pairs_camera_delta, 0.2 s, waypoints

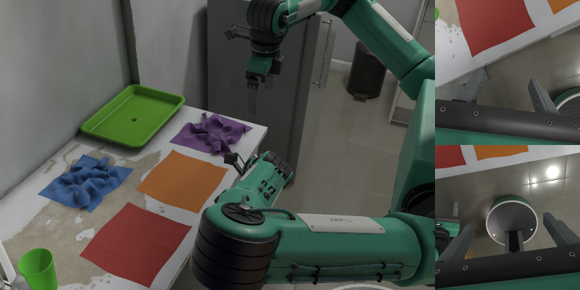R 106 -118 1068, -1 78 62, 40 -57 72, 110. L 5 188 1042, -51 62 59, 76 0 65, 70. Base. Camera 1692, 1 -78 -62

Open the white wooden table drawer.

R: position x=+0 y=+0 z=+0 rotation rx=-0.1 ry=+0.0 rz=+0.0 | L: position x=+18 y=-4 z=+45 rotation rx=-0.4 ry=+1.9 rz=+8.6 grip=-3 | base forward=+0 left=+0 turn_left=+0.0
